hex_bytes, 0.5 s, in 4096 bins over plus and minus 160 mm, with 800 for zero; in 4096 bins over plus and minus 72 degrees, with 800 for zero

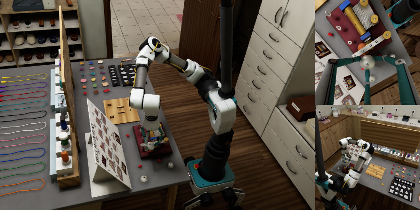R 24 1123 931, 0 100 -1, 65 -1 -76, 45, tips 0 -29 199, 25 15 199, -25 14 199. Base. Camera 1228, 4 67 74, 100 -6 0

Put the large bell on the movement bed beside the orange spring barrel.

88D4858ED7FB7FBB26D2F800800800800800800800800800800800800
